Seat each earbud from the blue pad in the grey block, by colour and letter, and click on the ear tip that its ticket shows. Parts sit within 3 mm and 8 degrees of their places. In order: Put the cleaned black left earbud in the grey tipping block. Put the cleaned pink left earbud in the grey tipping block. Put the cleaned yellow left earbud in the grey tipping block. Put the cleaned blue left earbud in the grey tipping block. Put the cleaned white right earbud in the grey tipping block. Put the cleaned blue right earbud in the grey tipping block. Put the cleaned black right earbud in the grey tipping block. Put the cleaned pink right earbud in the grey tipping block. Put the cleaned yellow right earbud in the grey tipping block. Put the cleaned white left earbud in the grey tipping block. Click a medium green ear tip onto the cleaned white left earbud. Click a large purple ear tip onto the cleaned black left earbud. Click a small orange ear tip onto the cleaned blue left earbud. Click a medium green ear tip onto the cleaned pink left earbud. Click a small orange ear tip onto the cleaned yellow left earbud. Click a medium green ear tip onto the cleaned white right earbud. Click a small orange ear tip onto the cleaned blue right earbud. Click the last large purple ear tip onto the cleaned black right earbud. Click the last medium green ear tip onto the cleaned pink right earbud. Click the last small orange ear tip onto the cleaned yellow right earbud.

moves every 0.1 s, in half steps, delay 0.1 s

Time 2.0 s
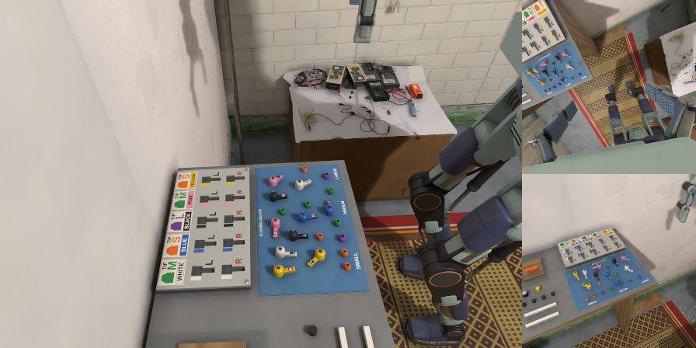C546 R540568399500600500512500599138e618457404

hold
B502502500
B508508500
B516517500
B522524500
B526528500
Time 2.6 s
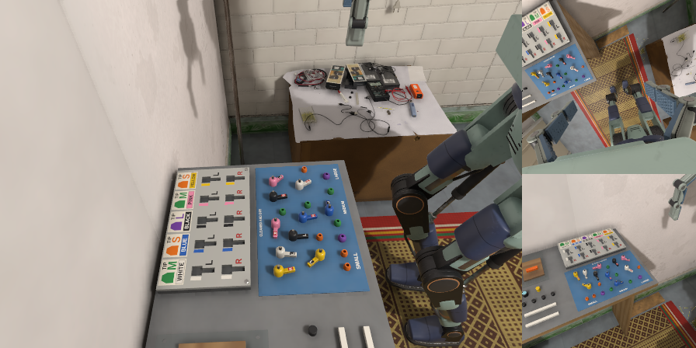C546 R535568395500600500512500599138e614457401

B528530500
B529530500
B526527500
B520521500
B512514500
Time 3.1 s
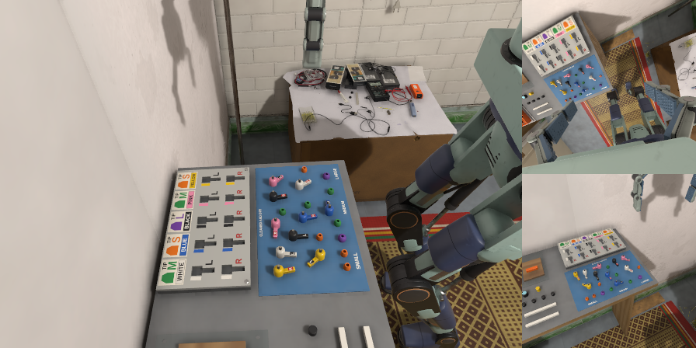C546 R518568381500600500512500599138e597457387

B505506500
hold
hold
hold
hold
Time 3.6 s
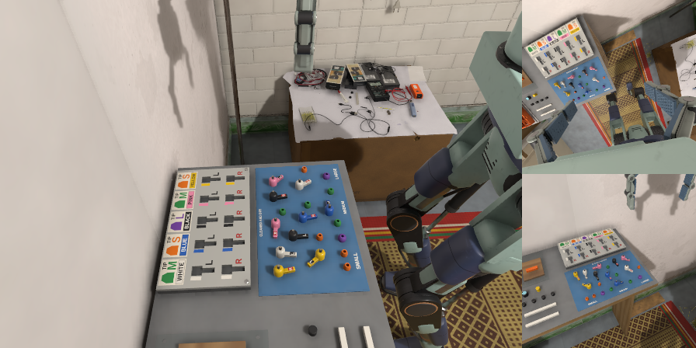C546 R516568379500600500512500599138e594457384

R496516474500498500460
R494534446500494500460
R490554423502490500460
R488566407500490500460
R487572401500490500460
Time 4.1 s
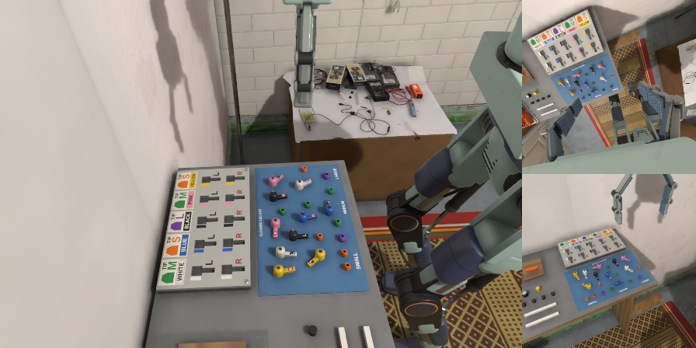C546 R514577366500600501507499600114e588459382

R487572403500488502460
R490572404498488502460
R490570408498490500460
R491566425498492500460
R492554445498494502500
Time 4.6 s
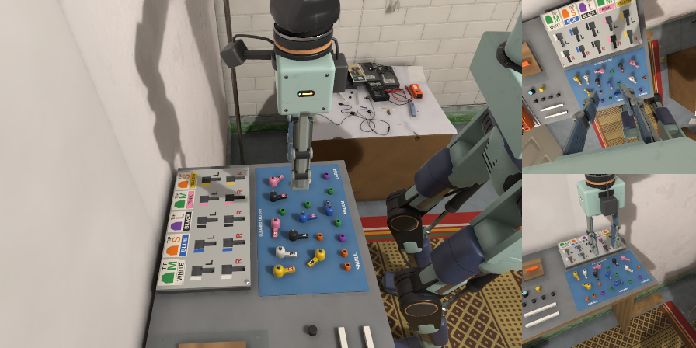C546 R512597340501600501497499600041e572467370

R495538468498496502500
R498526486
R499516496
R500510500
R500506500
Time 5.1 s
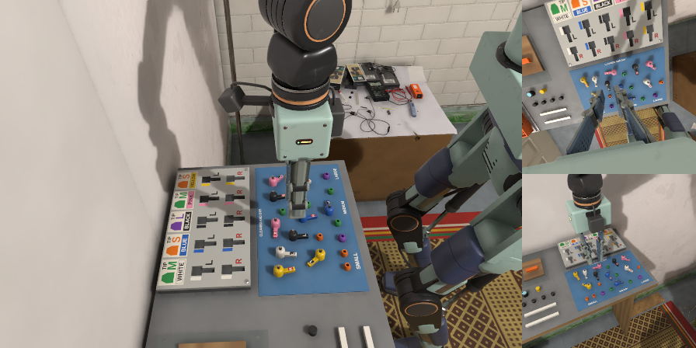C546 R511605333500600500495500600023e566473364

R500504502
hold
hold
R500500500
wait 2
R500516498
R499534496
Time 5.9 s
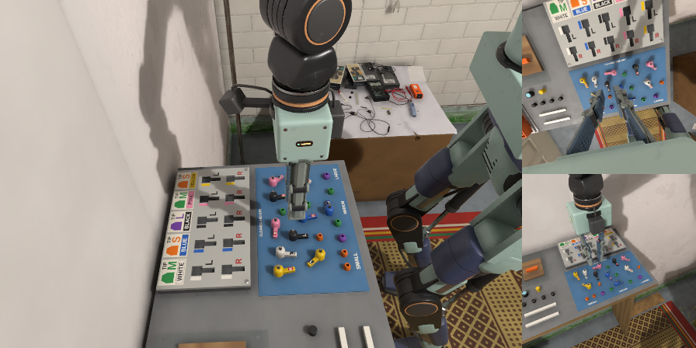C546 R511606334500600500495500600023e565473364

R497546494
R497544494
R497532496
R500518498
R500508500
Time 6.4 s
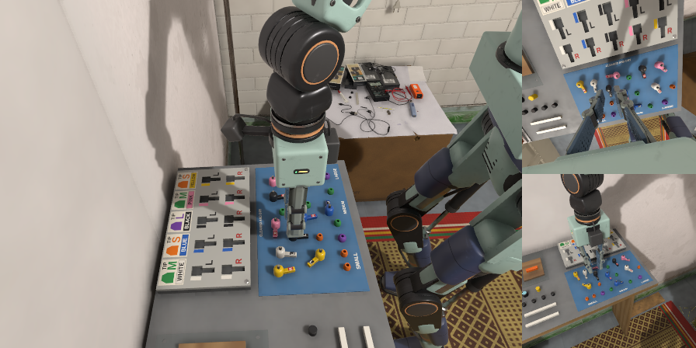C546 R510616332500600500495500600023e560479361

hold
hold
hold
R500516500
R502532500
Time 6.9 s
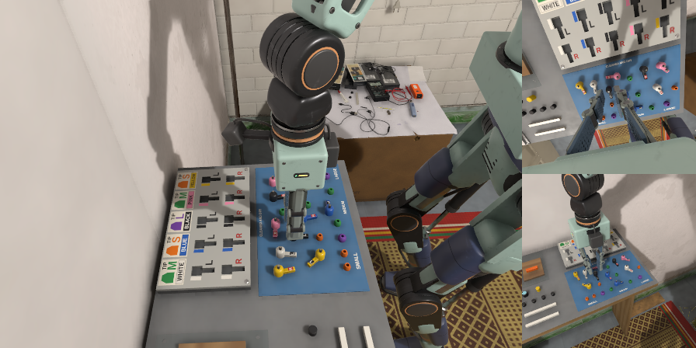C546 R510617332500600500495500600023e559479361

R502526500
R500510500
hold
R500502500
R500500500502502500487
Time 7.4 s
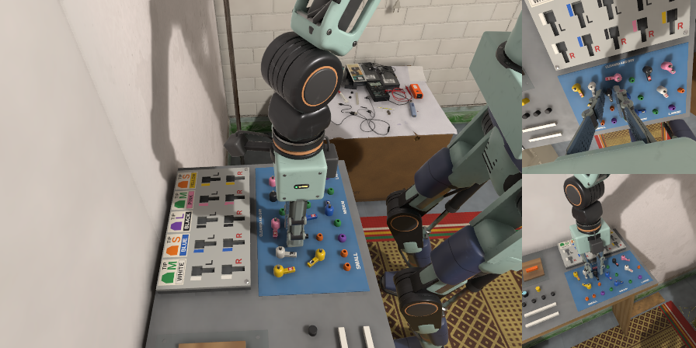C546 R511622332500600500495500600023e557482359

hold
R500500500500500500500
hold
hold
R500500500500500500496
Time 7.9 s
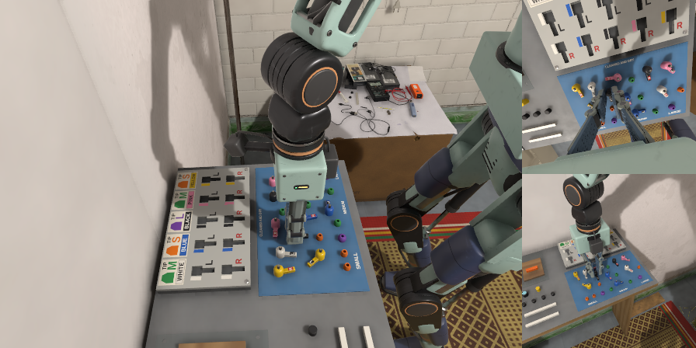C546 R511622332500600500495500600014e557482359

R500500500500500500505
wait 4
R498478500
R490458501
R467460507
R435476514
R410488520
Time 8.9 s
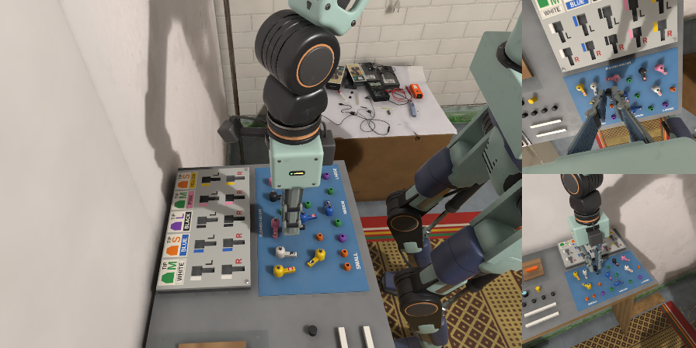C546 R507615333500600500495500600014e559480361

R394492522500502500500
R392496522
R396502522
R416510517
R441516511
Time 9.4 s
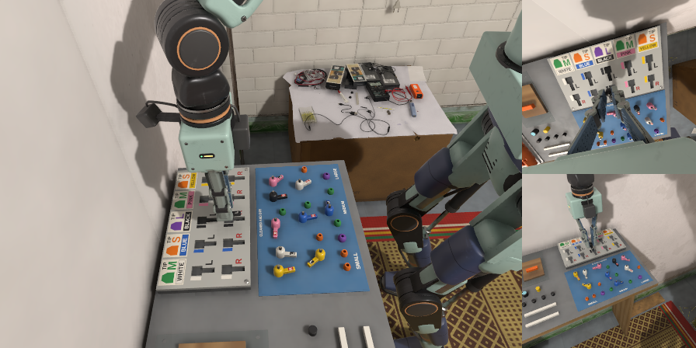C546 R480614339501600500496500600014e546492365

R470516504
R492512501
R500506500
hold
R500502500
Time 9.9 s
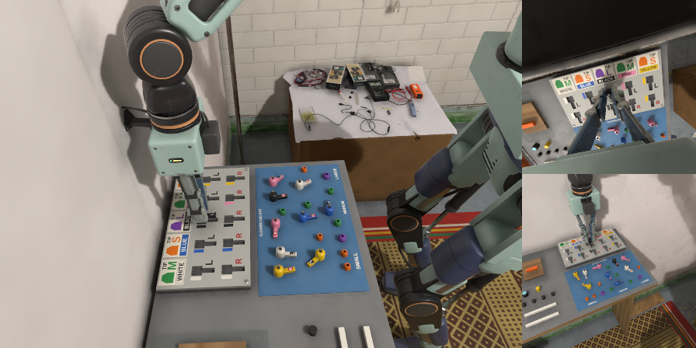C546 R472617340500600500496500600014e541499365

hold
hold
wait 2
R500504500
R498508498
R498512498
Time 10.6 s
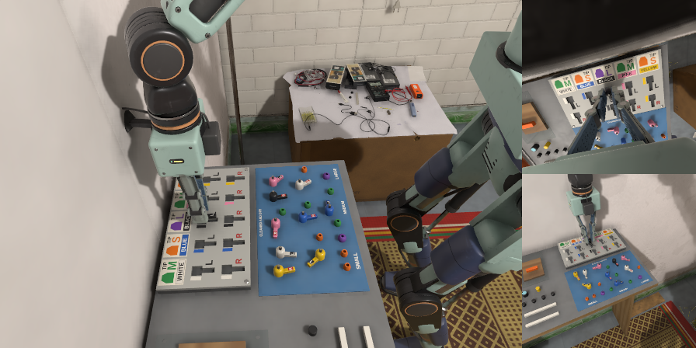C546 R472617340500600500496500600014e541499365

R500512500
R502510500
R500508500
R500508500500502500500
hold
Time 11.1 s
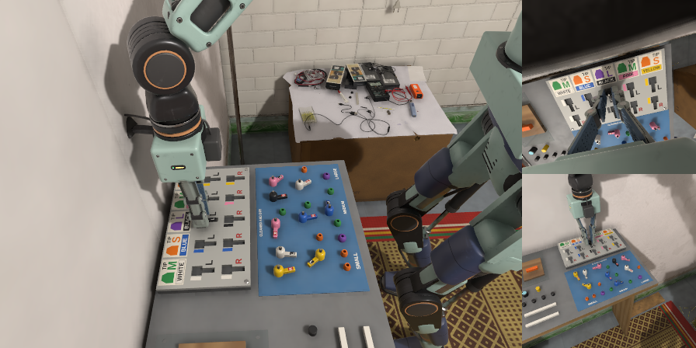C546 R472620340500600500496500600014e540501365

hold
R500494500
R500486500
R500484500
R500488500
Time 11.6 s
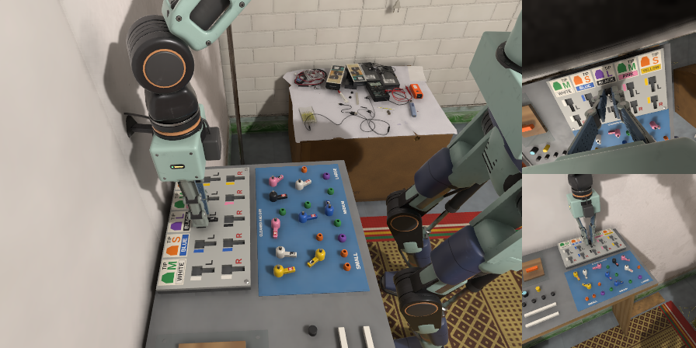C546 R472619340500600500497500600014e541500365

hold
hold
hold
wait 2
R500504500
R500508500
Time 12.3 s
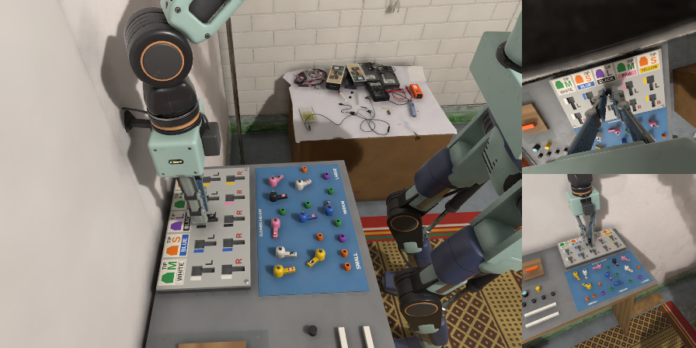C546 R472617340500600500497500600014e541499365

R498510500
R498510500
R500510502
R500508502
R500510500
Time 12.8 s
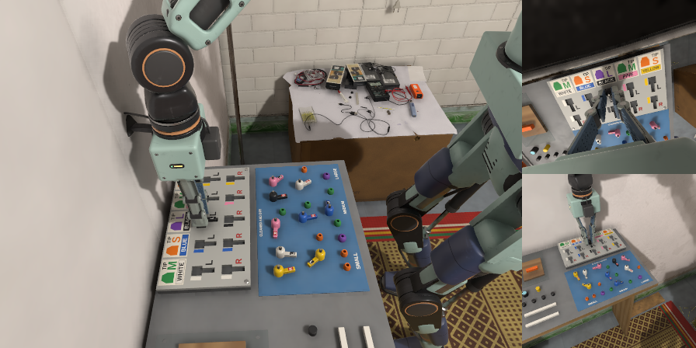C546 R472619340500600500497500600014e541500365

hold
hold
R498500500
R498492500
R500488500
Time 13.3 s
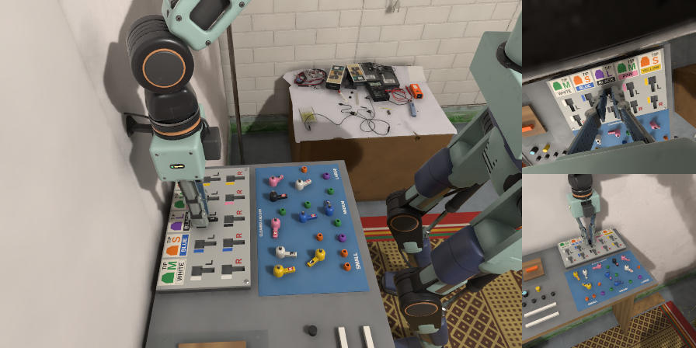C546 R472619340500600500497500600014e541500365

R502488500
R500494500
hold
hold
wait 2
R500504500
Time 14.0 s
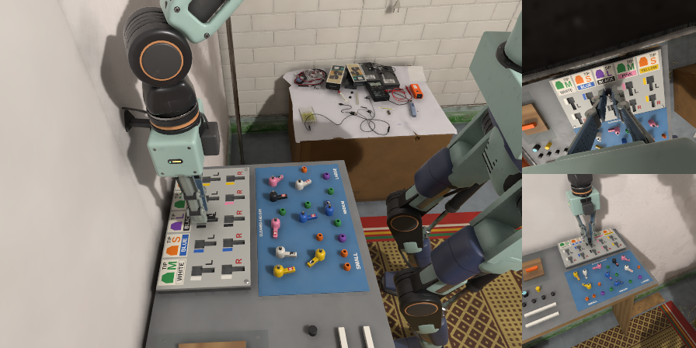C546 R472617340500600500497500600014e541499365

R500508500
R500510500
R500512500
R500510500
R500508500
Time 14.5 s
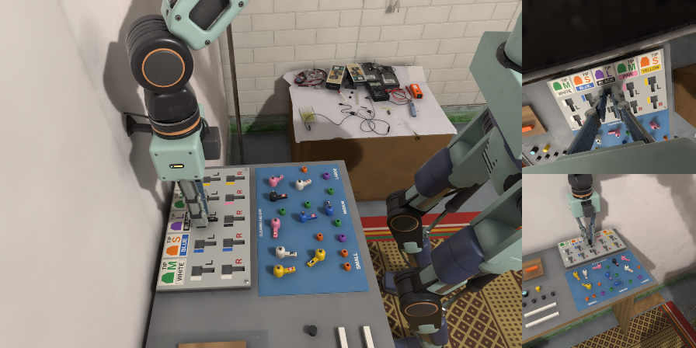C546 R472619340500600500497500600014e541500365

hold
R500510500
hold
hold
R498494500
R500486500
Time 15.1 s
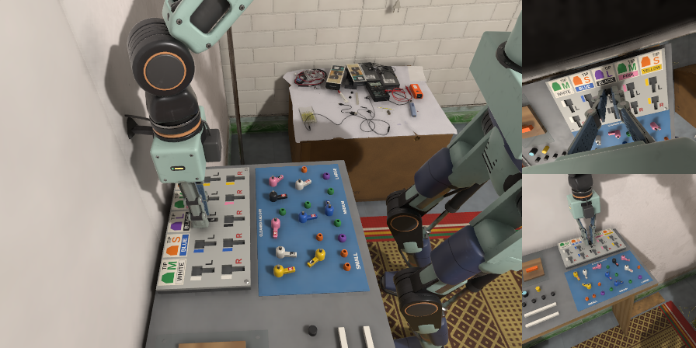C546 R472620340500600500497500600014e540501365

R500482500
R500488500
hold
R500498500
R500498500
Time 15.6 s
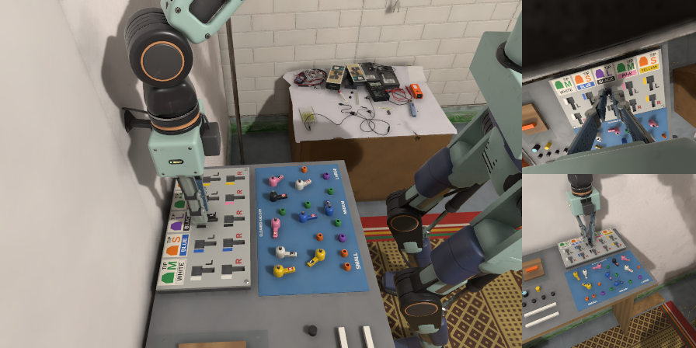C546 R472617340500600500497500600014e541499365

hold
hold
hold
R500504500
R500510500
R500512500
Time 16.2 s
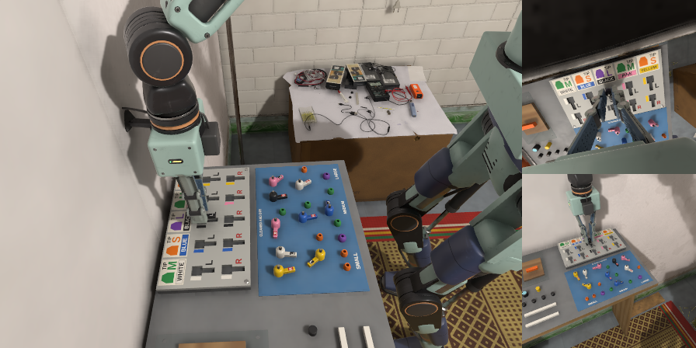C546 R472617340500600500497500600014e541499365

R500512502
R502510502
R500508500
hold
R500502500
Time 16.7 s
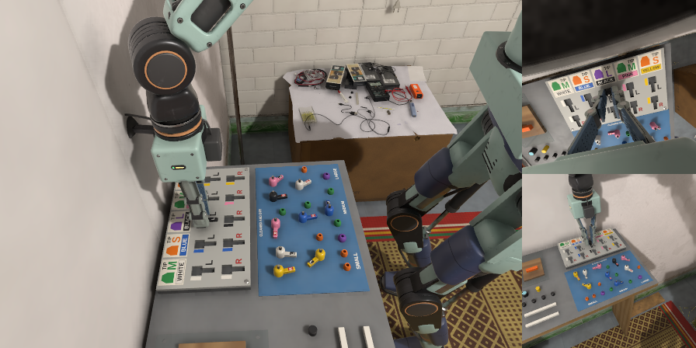C546 R472620340500600500497500600014e540501365

hold
hold
R500502500500500500510
hold
hold
hold
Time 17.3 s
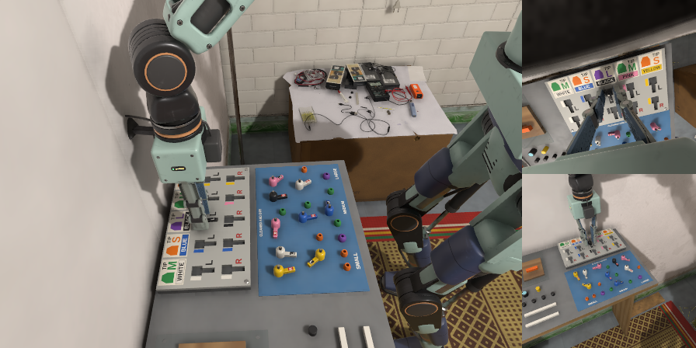C546 R472621340500600500497500600024e540501365

R509484505500494500500
R523460517500484500500
R546452536500468500500
R575468555500450498500
R595486569500438498500
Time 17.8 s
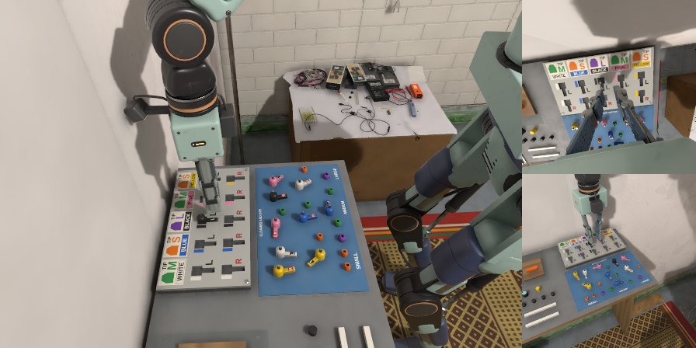C546 R479613346499600500479500598024e545492369

R602494574500432498500
R588506564500440498500
R566522547500456498500
R540526526502474498500
R518520511
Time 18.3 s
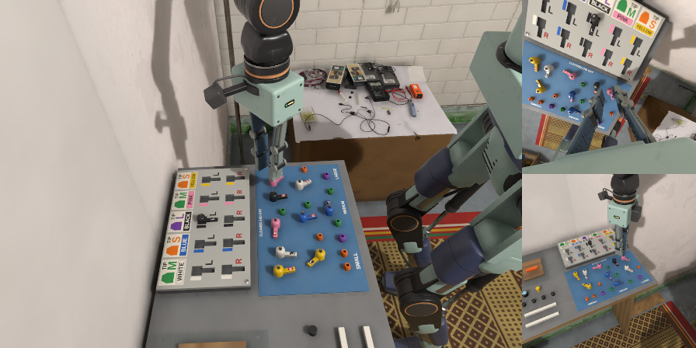C546 R502615362499600500433500574024e556478383

R503512504502498498500
R498506500
R500502500
hold
hold
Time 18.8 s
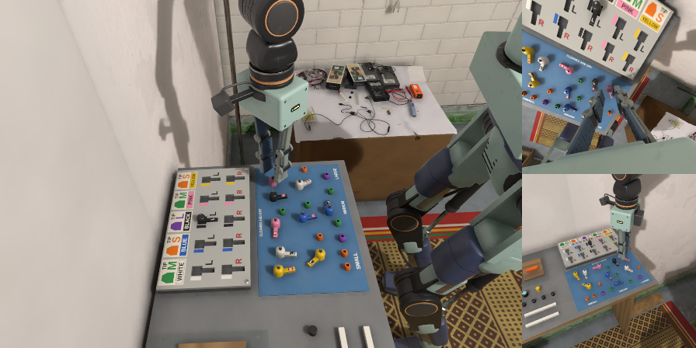C546 R503617363500600500431500573024e555479383

hold
R498518500
R498532502500498500500
R500526502
R500510500
hold
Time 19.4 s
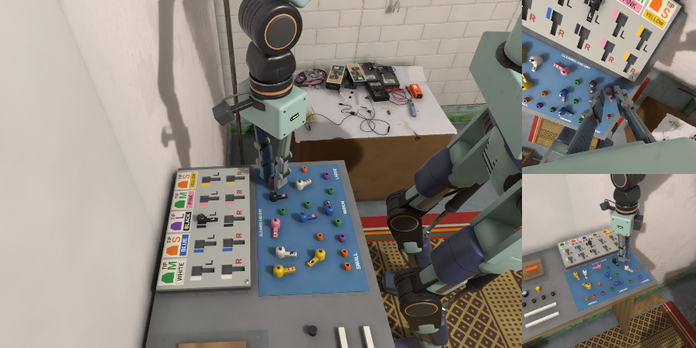C546 R502622363500600500431500572024e552481383

R500502500
R500502500500500500486
hold
hold
hold
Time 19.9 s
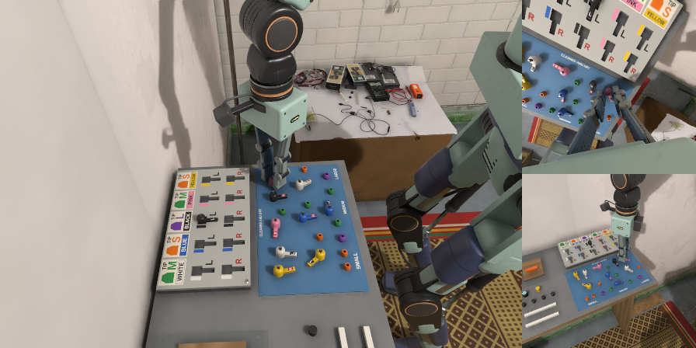C546 R502622363500600500431500572014e552482383

hold
R500500500500500500496
R500500500500500500505
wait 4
R491466495500506500500
R476436491500516500500
R449444481500536500500
R419472472500554500500
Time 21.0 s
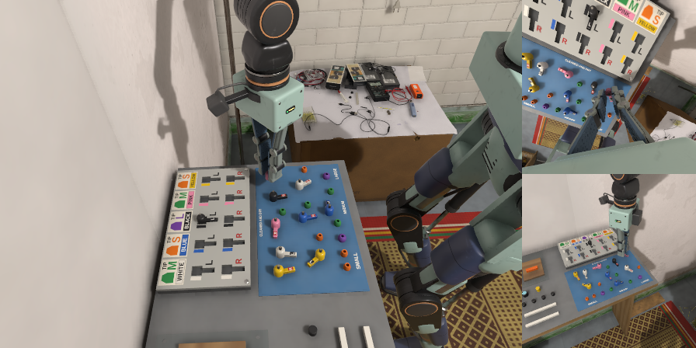C546 R500615362500600500435499576014e555479382

R396490465500568500500
R391500462500574502500
R412518469500562502500
R440532479500542502500
R468528491499520504500
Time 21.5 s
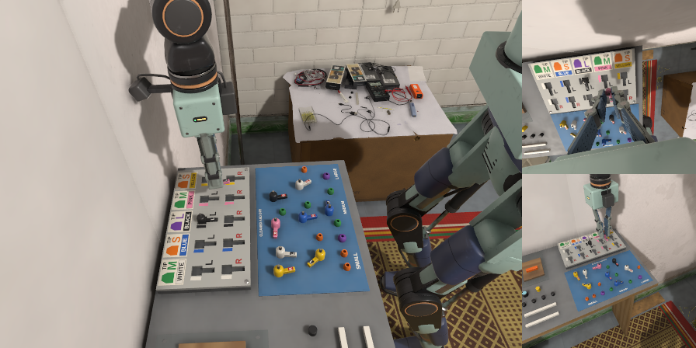C546 R476613353501600501488500599014e544492373

R490516498
R500506500500500502500
R502504502
R500502500
hold
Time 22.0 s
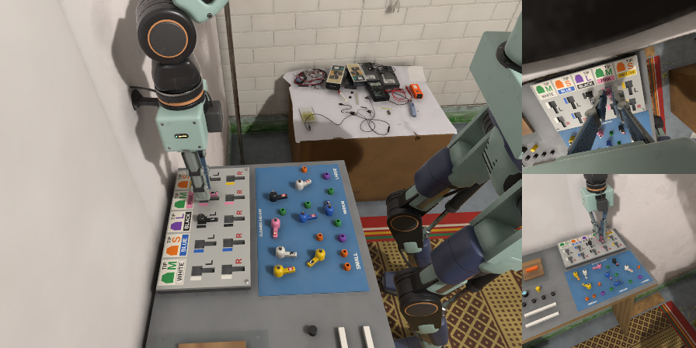C546 R472617352500600500497500600014e541496371

R500500500
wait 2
R500504500
R500508500
R500512500
R500512500
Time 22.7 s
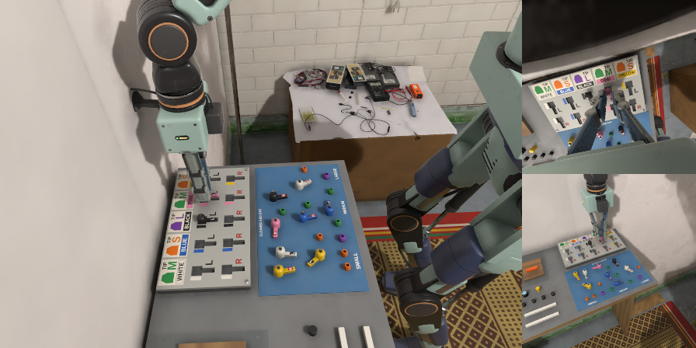C546 R472618352500600500497500600014e541497371

R500510500
R500508500
hold
hold
hold
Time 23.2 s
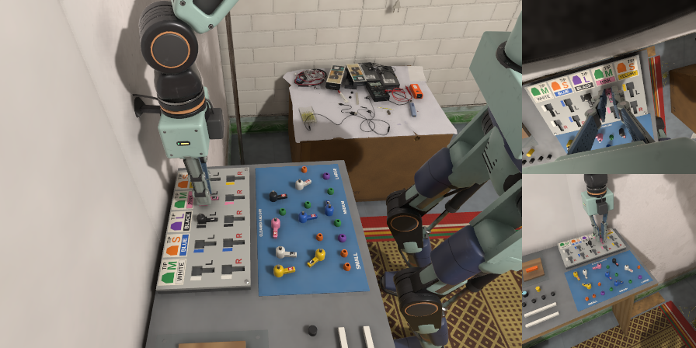C546 R472620352500600500497500600014e540498371

R500502500500500500510
hold
hold
hold
R506488497500508500500
R515470492500520500500
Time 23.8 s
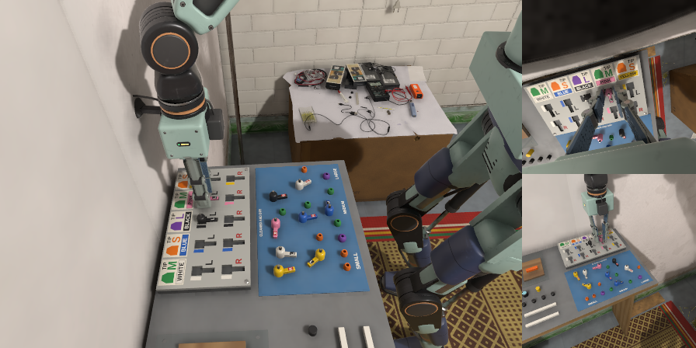C546 R472621352500600500497500600024e540498371

R530464481500538500500
R548474471500562500500
R561484463500578500500
R563488460500584500500
R565490460500586500500
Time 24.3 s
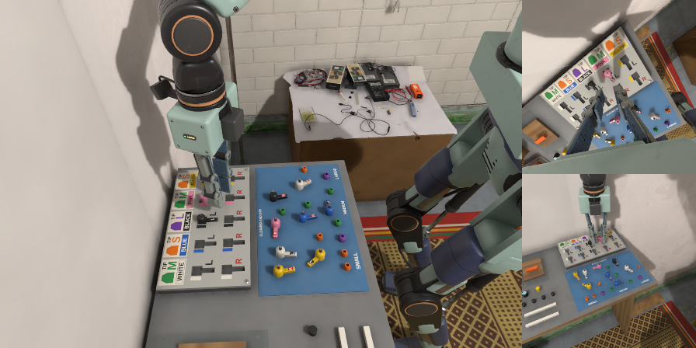C546 R482614346500600500541500591024e549489364

R565492462500584500500
R565494460500586500500
R563496460500584500500
R565498460500584500500
R565500462500584498500
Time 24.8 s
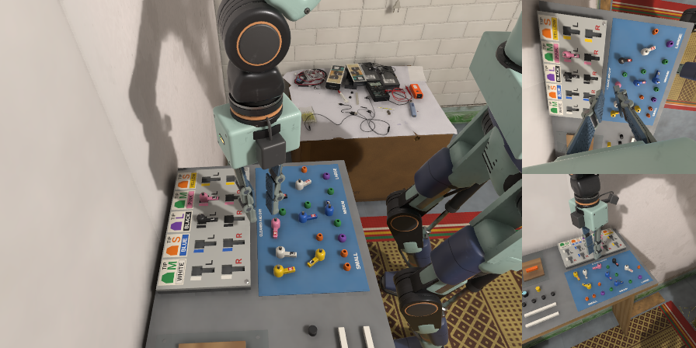C546 R500612335500600500594500533024e562481352

R565502460500586498500
R563504460500584500500
R555510465500574500500
R541520474500556500500
R524522484500534500500
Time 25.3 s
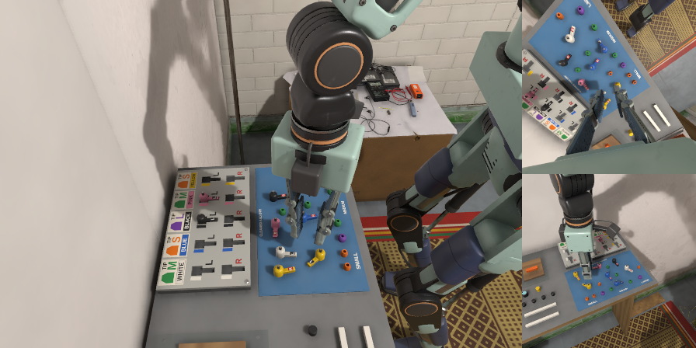C546 R517613325500600500591500458024e575478341

R511518494
R502510500
R500506500500500498500
hold
hold
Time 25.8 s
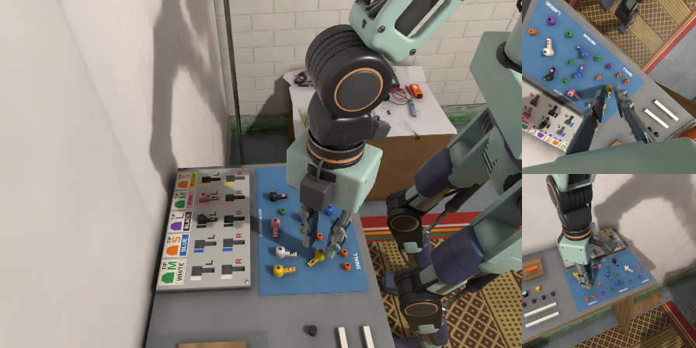C546 R521617323500600500583500444024e576480337

hold
R500516500
R502532500
R502526500
R500512500
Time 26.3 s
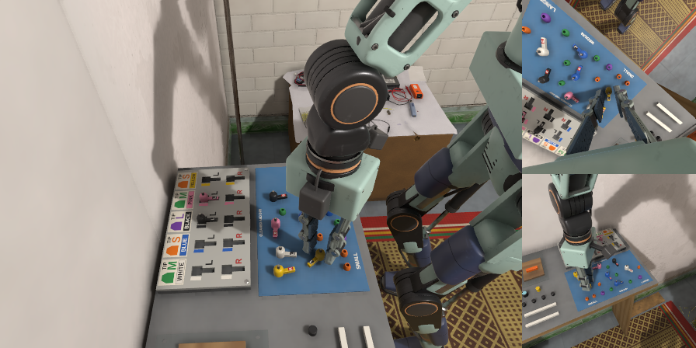C546 R521621323501600500583499444024e574482336

hold
hold
R500500498500498500486
hold
hold
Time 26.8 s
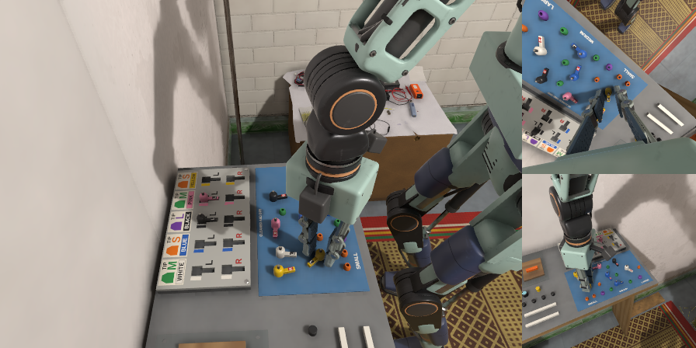C546 R521622322501600500583499445021e573483336

hold
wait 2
R500500502500500500496
R500500502500500500505
R500500500
hold
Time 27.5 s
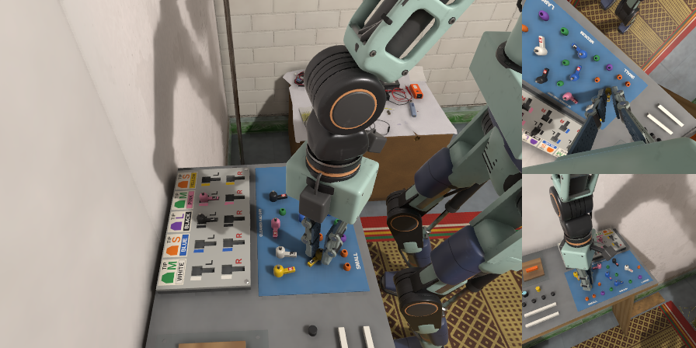C546 R521622323501600500584499445014e573483336

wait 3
R493482507500488500500
R482466517500472500500
R464470532500450500500
R450482542500430500500
R444488547500420500500
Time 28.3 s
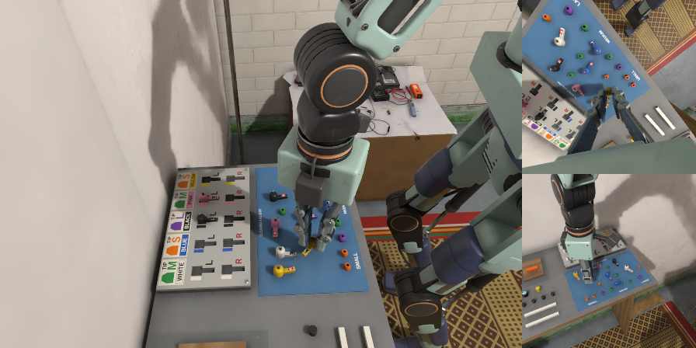C546 R516617326500600500594500465014e572480341

R443488549500416500500
R443490549500416500500
R443494549500416500500
R443496549500416500500
R445496549500416500500
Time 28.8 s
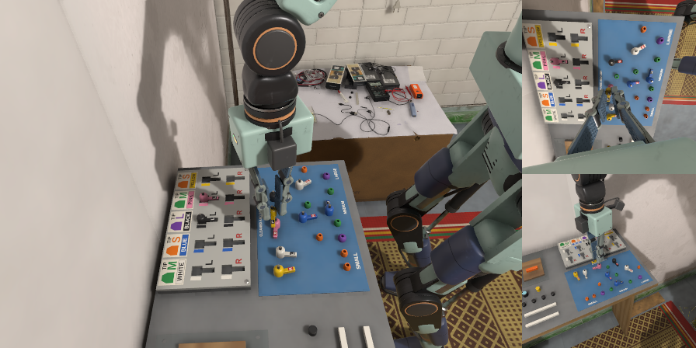C546 R501614339500600500591500541014e560481355

R445498549500416500500
R443498549500416500500
R443500549500416500500
R444500547500416500500
R444502547500416500500
